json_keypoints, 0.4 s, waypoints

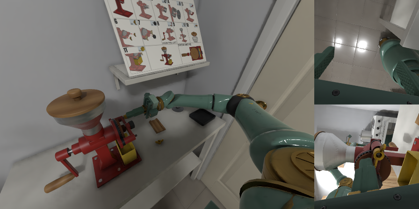R 507 -143 178, 0 100 0, 34 0 -94, 0. L 330 465 181, 0 0 -100, 0 -100 0, 110. Base. Head -34 34. Camera 171 -50 455, 68 -47 -57, -57 -83 0
{"right": {"points": [507.5, -263.4, 177.7, 504.1, -143.5, 187.4, 510.8, -143.4, 168.6]}, "left": {"points": [330.9, 464.6, 301.4, 330.6, 399.6, 181.4, 330.4, 529.6, 181.4]}, "base": [0.0, 0.0, 0.000], "head": [-0.600, 0.600]}

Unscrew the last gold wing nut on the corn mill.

{"right": {"points": [501.7, -263.6, 157.5, 497.7, -143.6, 167.2, 504.5, -143.5, 148.4]}, "left": {"points": [330.6, 464.5, 301.6, 330.3, 399.6, 181.5, 330.1, 529.6, 181.7]}, "base": [-0.1, 0.1, 0.000]}
